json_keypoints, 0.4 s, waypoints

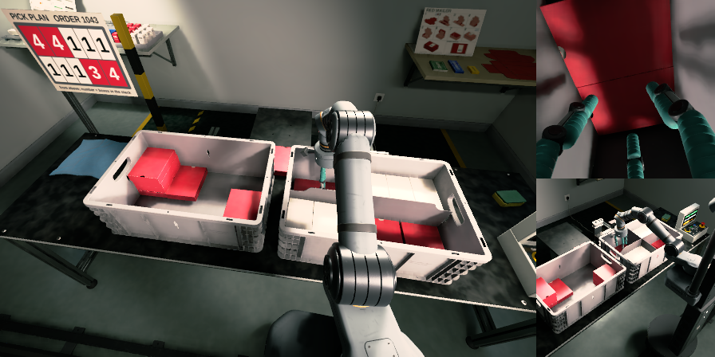R 674 51 129, 1 -19 -98, 86 50 -9, 73. Base. Head 10 49. Camera 17 183 871, 65 12 -75, 17 -98 0
{"arm": {"points": [673.1, 73.3, 246.9, 634.0, 27.2, 133.2, 714.5, 74.0, 125.0]}, "base": [0.0, 0.0, 0.000], "head": [0.175, 0.848]}

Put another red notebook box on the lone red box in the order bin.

{"arm": {"points": [673.0, 82.1, 175.4, 634.3, 18.9, 70.1, 714.8, 63.9, 54.9]}}
